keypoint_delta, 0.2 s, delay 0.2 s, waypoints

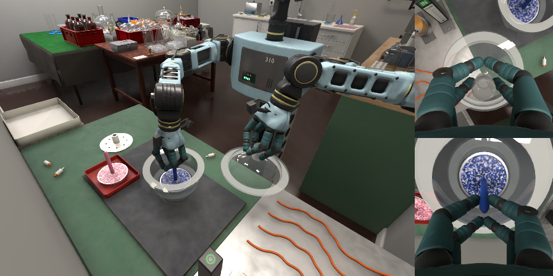R -104 451 459, -7 99 -8, 79 0 -62, 8, tips 19 -11 130, 19 13 130, -19 5 128, -19 -7 128. L 133 353 419, -35 93 -14, -36 0 93, 0, tips 19 8 130, 19 -8 129, -19 -21 131, -19 21 131. Base. Camera 602, 2 60 80, 100 -3 0

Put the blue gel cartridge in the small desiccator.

R501530501504500493492500503t500507497i500488494m500494497r500506497 L500498499500500502500500502t500494498i500509496m500515495r500485495 B500501500
